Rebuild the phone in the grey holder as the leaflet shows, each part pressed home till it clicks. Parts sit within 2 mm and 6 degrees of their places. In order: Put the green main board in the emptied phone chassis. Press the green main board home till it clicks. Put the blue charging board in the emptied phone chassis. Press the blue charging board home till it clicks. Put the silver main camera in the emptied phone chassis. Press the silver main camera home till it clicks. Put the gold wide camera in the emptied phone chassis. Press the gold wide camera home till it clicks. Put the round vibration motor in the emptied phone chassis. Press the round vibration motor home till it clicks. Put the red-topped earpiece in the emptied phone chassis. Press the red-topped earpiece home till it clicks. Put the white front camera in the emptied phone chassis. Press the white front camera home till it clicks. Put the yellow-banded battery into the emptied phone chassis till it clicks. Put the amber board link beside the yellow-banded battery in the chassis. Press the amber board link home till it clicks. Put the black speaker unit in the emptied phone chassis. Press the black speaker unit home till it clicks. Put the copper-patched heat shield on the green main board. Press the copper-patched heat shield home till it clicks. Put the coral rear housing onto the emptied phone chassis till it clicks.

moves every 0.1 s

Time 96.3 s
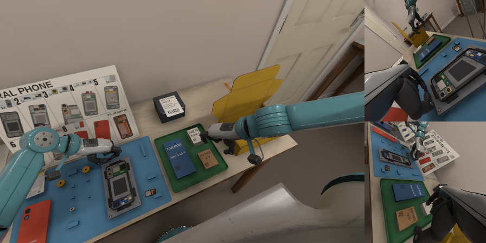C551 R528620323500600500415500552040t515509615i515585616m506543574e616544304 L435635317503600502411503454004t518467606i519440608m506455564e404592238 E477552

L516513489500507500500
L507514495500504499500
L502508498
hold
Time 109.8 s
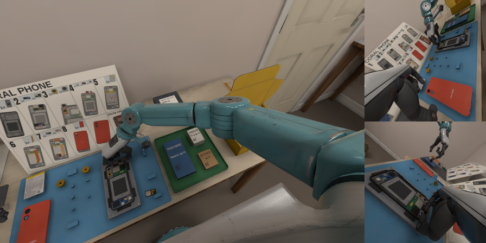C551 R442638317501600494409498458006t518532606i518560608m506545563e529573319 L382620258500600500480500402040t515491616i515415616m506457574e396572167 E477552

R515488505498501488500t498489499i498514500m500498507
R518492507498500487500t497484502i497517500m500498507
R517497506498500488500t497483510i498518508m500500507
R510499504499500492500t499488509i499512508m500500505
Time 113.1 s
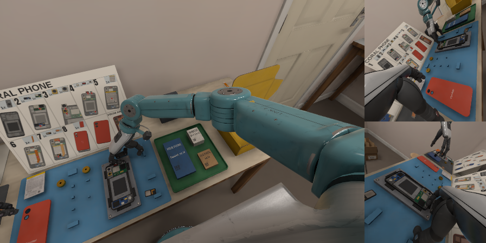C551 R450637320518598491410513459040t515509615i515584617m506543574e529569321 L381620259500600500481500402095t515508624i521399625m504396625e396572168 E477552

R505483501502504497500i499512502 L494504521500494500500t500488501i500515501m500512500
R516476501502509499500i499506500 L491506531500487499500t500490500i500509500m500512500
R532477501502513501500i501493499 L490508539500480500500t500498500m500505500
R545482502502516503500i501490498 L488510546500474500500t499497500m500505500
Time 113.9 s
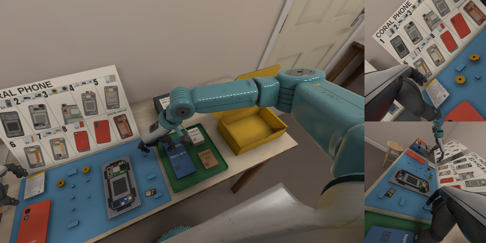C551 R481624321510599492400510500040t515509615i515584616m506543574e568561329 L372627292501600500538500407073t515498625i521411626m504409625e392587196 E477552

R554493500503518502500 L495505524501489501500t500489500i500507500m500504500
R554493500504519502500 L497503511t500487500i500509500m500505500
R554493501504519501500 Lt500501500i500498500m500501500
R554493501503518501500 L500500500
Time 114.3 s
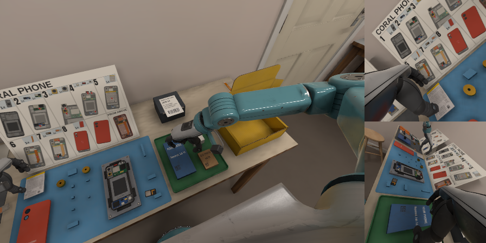C551 R504621322505600496404506527040t515509615i515584616m506543574e594558321 L371628296500600501544501410061t515490625i521416626m504413625e394590203 E477552

R553493501503518501500
R550494501504517501500
R544494501504515500500
R533496500502510500500
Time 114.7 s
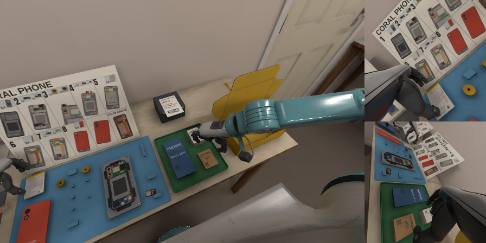C551 R524618323503600501413502549040t515509615i515584616m506543574e612550307 L371628296500600501544501410067t515494625i521412626m504412625e394590203 E477552

R522498500501506500500
R511499501
hold
hold
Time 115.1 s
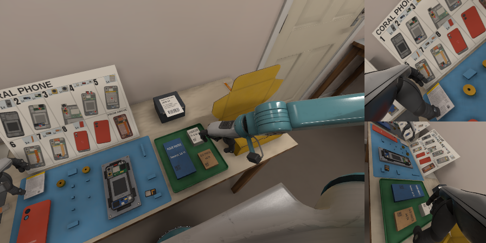C551 R528617323503600501414502552040t515509615i515584616m506543574e617547303 L371628296500600501544501410067t515494625i521412626m504412625e394590203 E477552

L500508500
L500516500
L501520499
L501520499500501500500
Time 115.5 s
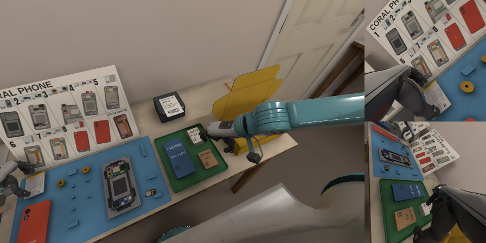C551 R528617323503600501414502552040t515509615i515584616m506543574e617547303 L371634296500600501544501410067t515494625i521412626m504412625e395591203 E477552

L501517499
L500512500
L500506500
hold
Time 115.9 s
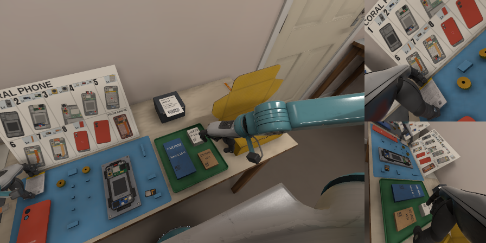C551 R528617323503600501414502552040t515509615i515584616m506543574e617547303 L371638296500600501543501410068t515494625i521412626m504412625e397593203 E477552

Lt500501500
Lt500496500i500503500m500502500
Lt500490500i500507500m500504500
Lt500489500
L500501500t500493500
Lt500496500i500503500
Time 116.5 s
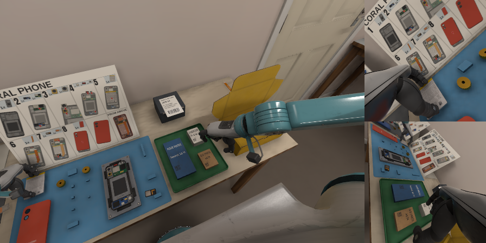C551 R528617323503600501414502552040t515509615i515584616m506543574e617547303 L371638296500600501543501410061t515490625i521416626m504413626e397593203 E477552

Li500502500
Lt500497500
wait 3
Li500501500
Lt500498500
hold
hold
L500496500m500502500
L501490500
L505483501500500500500
L511481500
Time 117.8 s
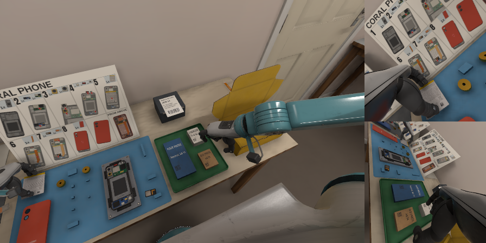C551 R528617323503600501414502552040t515509615i515584616m506543574e617547303 L372634296500600501543500410059t515489625i521417626m504414626e396592202 E477552

L520483500t500494499i500505499m500505499
L529487499
L529491500t500499500i500504500m500504500
L517496500t500497500i500504500m500505500
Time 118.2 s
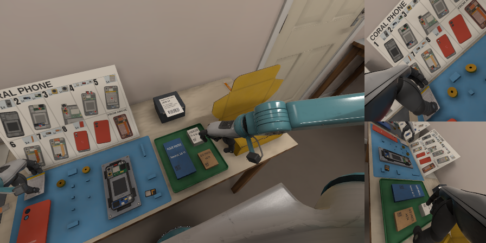C551 R528617323503600501414502552040t515509615i515584616m506543574e617547303 L382629296500600501543501410049t515484624i521421625m504419625e397593202 E477552

Lt500497500i500504500
Lt500496500i500505500m500505500
L500500500t500496500i500504500m500505500
Lt500496500i500504500
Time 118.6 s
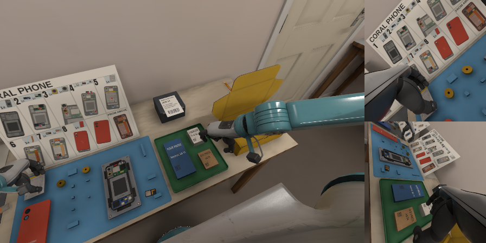C551 R528617323503600501414502552040t515509615i515584616m506543574e617547303 L384628296500600500543500410041t515481625i521426625m504425625e398593202 E477552

Lt500496500i500504500m500504500
Lt500496500i500504500m500504500
Lt500496500i500504500m500504500
Lt500495500i500504500m500504500
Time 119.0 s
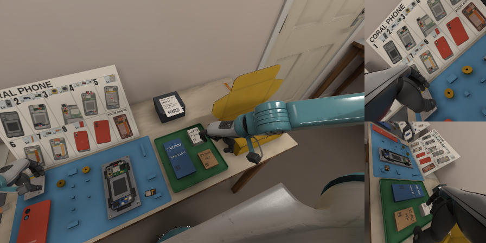C551 R528617323503600501414502552040t515509615i515584616m506543574e617547303 L384628296500600500543500410032t515477625i521431625m504430625e398593202 E477552

Lt500495500i500504500m500504500
Lt500495500i500504500m500504500
Lt500495500i500504500m500504500
Lt500495500i500504500m500504500
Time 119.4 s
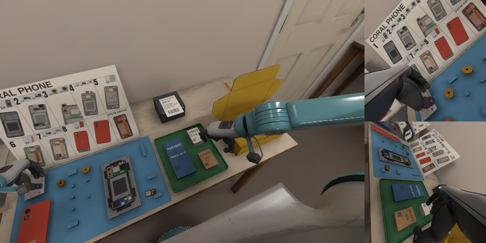C551 R528617323503600501414502552040t515509615i515584616m506543574e617547303 L384628296500600500543500410021t515471625i521436625m504434625e398593202 E477552

Lt500496500i500504500m500504500
Lt500495500i500504500m500504500
Lt500495500i500504500m500504500
Lt499495500i500504500m500504500
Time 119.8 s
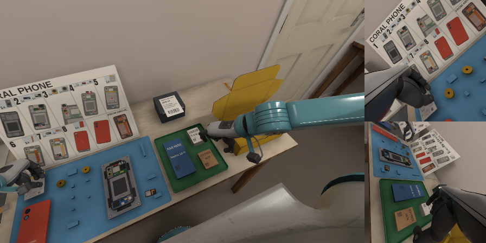C551 R528617323503600501414502552040t515509615i515584616m506543574e617547303 L384628296500600500543500410011t516465625i521441625m504439625e398593202 E477552

Lt499495500i500504500m500505500
Lt500495500i500504500m500505500
Lt500495500i500505500m500505500
L499500500t500505500i500496500m500497500
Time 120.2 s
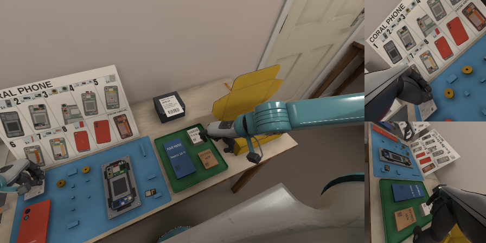C551 R528617323503600501414502552040t515509615i515584616m506543574e617547303 L384628296500600500543500410000t515460625i521445625m504445625e398593202 E477552

L495500500t500512500i500490500m500490500
L491499500500499500500t500517500i500484500m500484500
L487499499t500519499i500482500m500482500
L484499499500499500500t500519499i500481500m500482500
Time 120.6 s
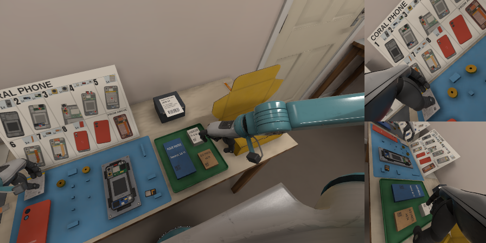C551 R528617323503600501414502552040t515509615i515584616m506543574e617547303 L381628296500600500544500410029t515475625i521431625m504431625e397593202 E477552

L481499499501499501500t500519500i500481500m500482500
L482498499501498501500t500514500m500487500
L485499499
L489499500
